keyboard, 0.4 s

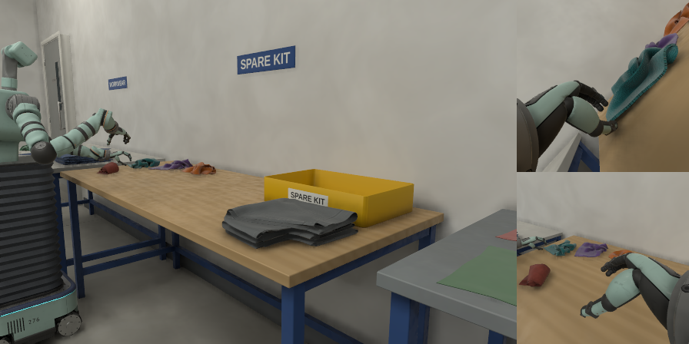R -694 149 1846, -41 77 50, 72 -7 69, 70, tips 12 -2 105, 18 81 105, 4 81 105. L -851 325 2420, 62 75 24, -70 66 -27, 30, tips 13 -19 104, 18 -62 105, 4 -61 105. Base. Camera 349, 0 16 99, 100 0 0

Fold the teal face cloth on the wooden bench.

L> d12 w4 k1 j1 z6 thumb 0 2 0
